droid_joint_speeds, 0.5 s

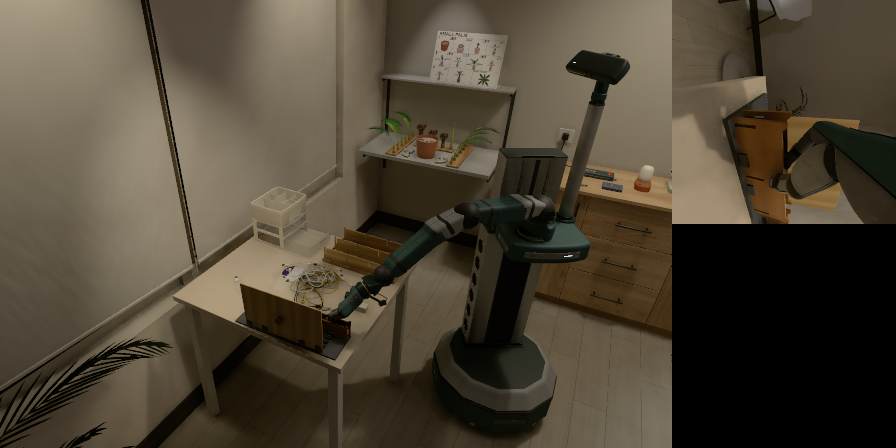R joints 68 76 49 -7 -56, 356 -789 65, -26 -70 -67, 89 -44 11, 0, tips 15 38 125, 16 55 126, 6 44 74. Torso joints 583. Base. Camera 1568 -772 1151, -86 0 -51, 1 100 0

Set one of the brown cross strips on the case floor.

[0.00, 0.01, -0.04, 0.05, 0.00, 1.00, 0.002, 0.022, -0.009, 0.004, -0.022, -0.010, 0.000, 0.000, -0.005, 0.000, 0.000, 0.000, 0.000]
